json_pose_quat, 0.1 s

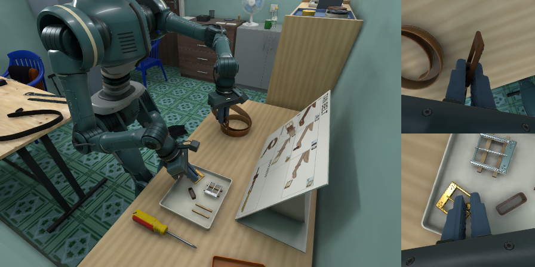R 462 -262 32, 45 22 -87, 43 -90 0, 8. L 486 -34 121, -1 2 -100, -68 -73 -1, 8. Base. Camera 650 -655 568, -30 72 -63, 92 38 -1
{"right": {"position": [0.462, -0.262, 0.032], "rotation": [0.058, -0.942, -0.214, -0.251], "gripper": 0.008}, "left": {"position": [0.486, -0.034, 0.121], "rotation": [0.008, -0.931, 0.364, 0.007], "gripper": 0.008}, "base": [0.000, 0.000, 0.000]}

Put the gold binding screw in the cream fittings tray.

{"right": {"position": [0.462, -0.263, 0.032], "rotation": [0.058, -0.943, -0.214, -0.249], "gripper": 0.006}, "left": {"position": [0.486, -0.035, 0.121], "rotation": [0.009, -0.931, 0.364, 0.008], "gripper": 0.000}}
